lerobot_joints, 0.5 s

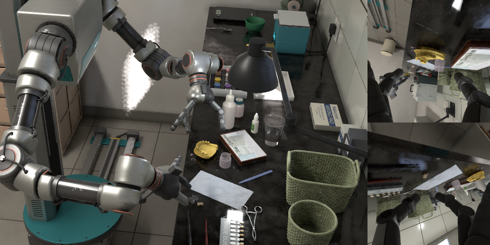R joints -9 62 19 87 -77 66 48, 532 -526 73, 59 49 -64, -48 85 21, 27, tips 0 -25 145, 23 102 130, 0 20 147, -23 103 129. L joints 43 -6 -40 83 -134 72 71, 554 -215 77, 23 -74 -64, 94 34 -6, 98, tips 0 59 145, 23 -102 129, 0 -57 147, -23 -102 129. Torso joints 610. Camera 583 -1553 1000, -6 83 -56, 99 10 4
{"right_j1.pos": -9.4, "right_j2.pos": 62.1, "right_j3.pos": 19.3, "right_j4.pos": 86.9, "right_j5.pos": -77.1, "right_j6.pos": 66.2, "right_j7.pos": 47.6, "right_grip.pos": 22, "right_thumb_x.pos": 0.0, "right_thumb_y.pos": -25.1, "right_thumb_z.pos": 145.1, "right_index_x.pos": 23.0, "right_index_y.pos": 102.0, "right_index_z.pos": 129.8, "right_middle_x.pos": 0.0, "right_middle_y.pos": 20.0, "right_middle_z.pos": 146.5, "right_ring_x.pos": -23.0, "right_ring_y.pos": 102.6, "right_ring_z.pos": 129.3, "left_j1.pos": 42.8, "left_j2.pos": -5.7, "left_j3.pos": -40.1, "left_j4.pos": 83.1, "left_j5.pos": -134.0, "left_j6.pos": 72.2, "left_j7.pos": 70.9, "left_grip.pos": 78, "left_thumb_x.pos": 0.0, "left_thumb_y.pos": 59.0, "left_thumb_z.pos": 145.3, "left_index_x.pos": 23.0, "left_index_y.pos": -102.4, "left_index_z.pos": 129.4, "left_middle_x.pos": 0.0, "left_middle_y.pos": -56.9, "left_middle_z.pos": 147.0, "left_ring_x.pos": -23.0, "left_ring_y.pos": -102.3, "left_ring_z.pos": 129.5, "t1.pos": 610.2}

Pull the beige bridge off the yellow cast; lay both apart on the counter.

{"right_j1.pos": -14.6, "right_j2.pos": 64.3, "right_j3.pos": 30.4, "right_j4.pos": 88.5, "right_j5.pos": -75.0, "right_j6.pos": 72.6, "right_j7.pos": 49.7, "right_grip.pos": 19, "right_thumb_x.pos": 0.0, "right_thumb_y.pos": -22.3, "right_thumb_z.pos": 144.8, "right_index_x.pos": 23.0, "right_index_y.pos": 103.0, "right_index_z.pos": 128.8, "right_middle_x.pos": 0.0, "right_middle_y.pos": 20.9, "right_middle_z.pos": 146.5, "right_ring_x.pos": -23.0, "right_ring_y.pos": 102.0, "right_ring_z.pos": 129.7, "left_j1.pos": 46.3, "left_j2.pos": -3.5, "left_j3.pos": -37.7, "left_j4.pos": 90.0, "left_j5.pos": -131.2, "left_j6.pos": 79.6, "left_j7.pos": 75.5, "left_grip.pos": 78, "left_thumb_x.pos": 0.0, "left_thumb_y.pos": 59.4, "left_thumb_z.pos": 145.4, "left_index_x.pos": 23.0, "left_index_y.pos": -102.3, "left_index_z.pos": 129.5, "left_middle_x.pos": 0.0, "left_middle_y.pos": -57.3, "left_middle_z.pos": 146.7, "left_ring_x.pos": -23.0, "left_ring_y.pos": -102.3, "left_ring_z.pos": 129.5, "t1.pos": 609.1}
